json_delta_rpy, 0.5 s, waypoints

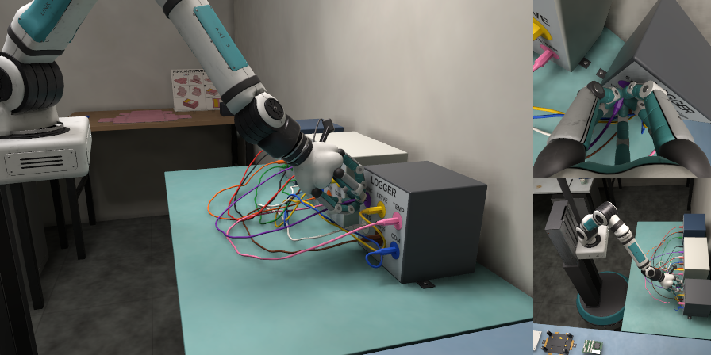R 648 -337 112, 75 -7 -66, -29 -93 -23, 7, tips 0 -10 143, 11 -4 143, 5 8 142, -7 13 144, -13 -6 144. Base. Camera 217 -1003 393, 33 90 -29, 94 -35 -1

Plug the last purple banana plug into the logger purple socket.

{"arm": {"position": {"x": 1.4, "y": 0.1, "z": -1.1}, "rotation": {"roll": -0.6, "pitch": -7.1, "yaw": 0.0}, "grip": 0.13, "thumb": {"thumb_x": 0.0, "thumb_y": 21.1, "thumb_z": -16.1}, "index": {"index_x": -34.1, "index_y": 11.1, "index_z": -37.1}, "middle": {"middle_x": -17.1, "middle_y": -25.9, "middle_z": -26.0}, "ring": {"ring_x": 13.8, "ring_y": -35.1, "ring_z": -31.0}, "little": {"little_x": 32.9, "little_y": 22.1, "little_z": -35.0}}, "base": {"forward": 0.2, "left": 0.0, "turn_left": 0.0}}
